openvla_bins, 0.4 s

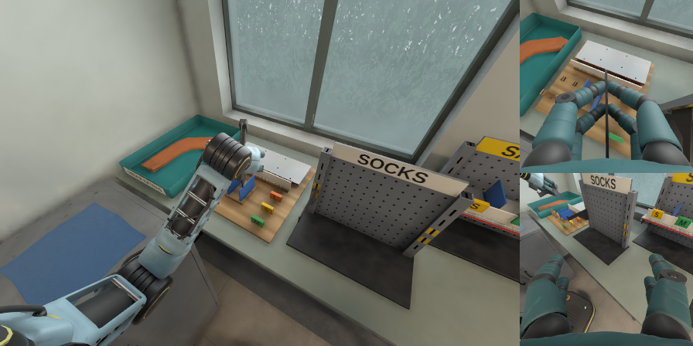R 419 270 218, -24 -25 94, 97 -14 21, 112, tips 19 -66 131, 19 66 131, -19 66 131, -19 -66 131. L -29 -35 601, 14 -3 99, 99 10 -13, 0, tips 19 6 130, 19 -7 131, -19 -6 130, -19 7 130. Base. Head 11 44. Camera 613, 0 -72 -69

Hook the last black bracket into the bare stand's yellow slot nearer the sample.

128 128 128 128 128 128 255 128 128 128 128 128 128 128 128 128 128 128 128 128 128 127 128 127 127 0 128 128 128 128 128 128 128 128 128 128 128 128 128 128 128 128 128
